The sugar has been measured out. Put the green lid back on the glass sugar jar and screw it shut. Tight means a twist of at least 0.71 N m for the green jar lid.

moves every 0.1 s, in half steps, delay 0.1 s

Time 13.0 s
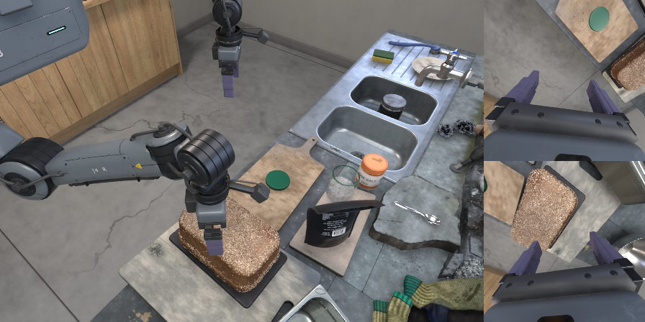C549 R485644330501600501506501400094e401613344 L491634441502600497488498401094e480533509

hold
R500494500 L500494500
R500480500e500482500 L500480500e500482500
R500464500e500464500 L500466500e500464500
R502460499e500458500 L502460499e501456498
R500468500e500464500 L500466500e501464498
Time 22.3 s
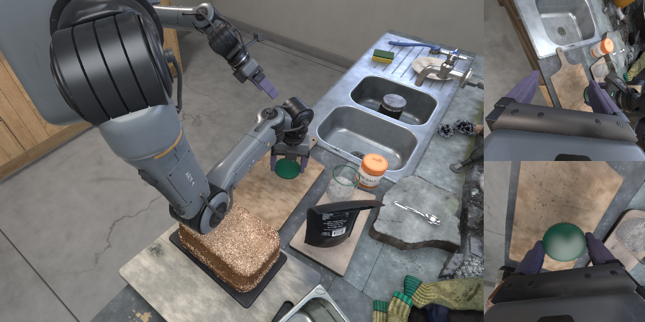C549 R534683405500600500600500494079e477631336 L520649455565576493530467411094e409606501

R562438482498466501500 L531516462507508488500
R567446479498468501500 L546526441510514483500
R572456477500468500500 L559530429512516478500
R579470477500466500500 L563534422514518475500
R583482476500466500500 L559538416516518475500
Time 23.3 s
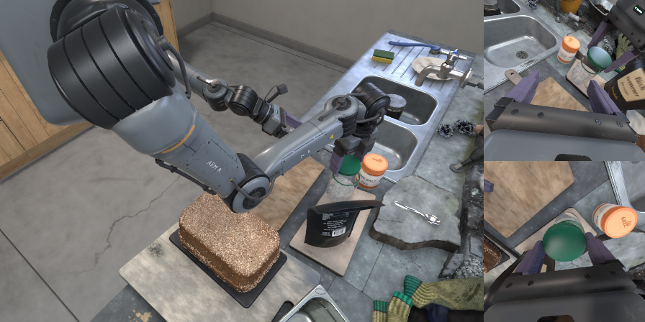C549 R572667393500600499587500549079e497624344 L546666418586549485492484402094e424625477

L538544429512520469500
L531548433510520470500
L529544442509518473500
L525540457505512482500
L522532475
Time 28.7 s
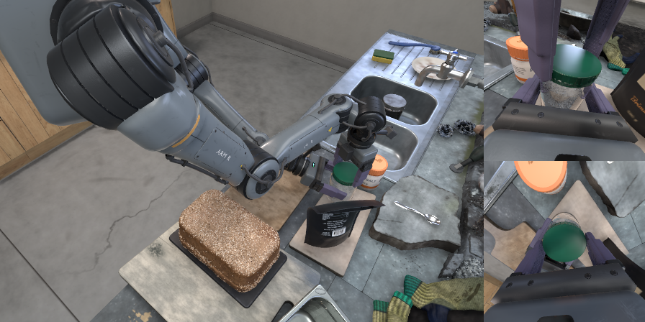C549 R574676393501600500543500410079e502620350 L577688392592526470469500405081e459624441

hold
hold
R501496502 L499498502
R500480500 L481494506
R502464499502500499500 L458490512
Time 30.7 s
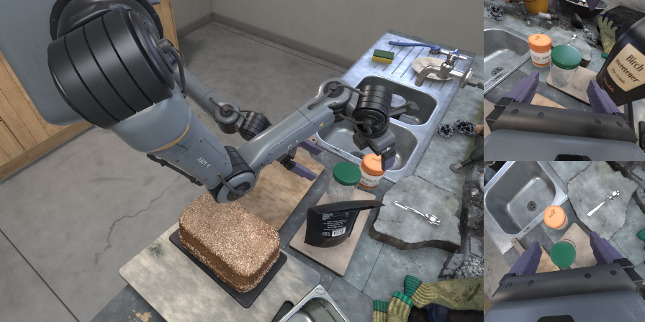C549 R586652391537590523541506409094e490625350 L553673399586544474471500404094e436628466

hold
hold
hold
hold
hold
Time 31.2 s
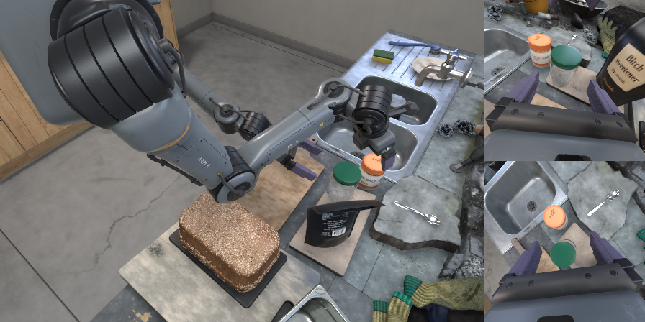C549 R586652391537590523541506409094e490625350 L553673399586544474471500404094e436628466

done
